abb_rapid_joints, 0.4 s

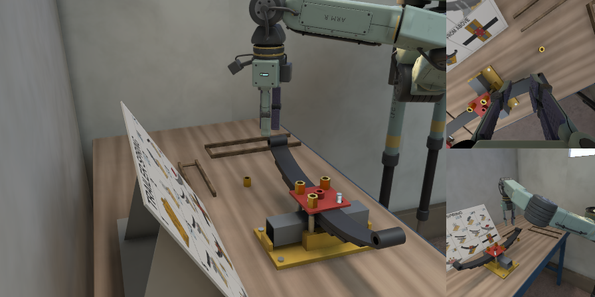R joints -49 115 79 95 65 98 -1, 719 -28 199, 1 0 -100, -76 -65 -1, 34. Torso joints 582. Base. Camera 1268 666 515, -49 -78 -39, -84 54 -3
MoveAbsJ [-48.9,114.6,78.6,94.5,64.7,98.3,-0.6], vmax, fine, tool0;
g_MoveTo 34.1;
Set_torso [582.3];
Set_base [0.0,0.0,0.0];

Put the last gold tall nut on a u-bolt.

MoveAbsJ [-41.5,112.4,80.2,98.9,66.6,95.1,-46.8], vmax, fine, tool0;
Set_base [0.0,-0.1,0.0];
